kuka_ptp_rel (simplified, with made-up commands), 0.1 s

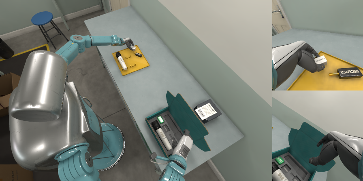R joints 16 63 11 121 78 -56 13, 500 -320 262, 32 36 -88, 88 24 42, 34, tips 15 13 124, 15 81 125, 6 44 74. L joints 68 58 -81 57 56 -23 85, 648 525 28, 43 -33 -84, -61 -79 0, 16, tips 16 -25 124, 15 -69 125, 7 -43 74. Torso joints 283. Base. Camera 284 -336 939, 19 43 -88, 89 -45 -3

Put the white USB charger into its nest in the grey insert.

R: GRIP(34.6)
L: GRIP(0.0)
L: SET_thumb({thumb_x 0.0, thumb_y -4.7, thumb_z -1.4})
L: SET_index({index_x 0.5, index_y 4.7, index_z -1.4})
L: SET_middle({middle_x 0.0, middle_y 0.0, middle_z -1.1})
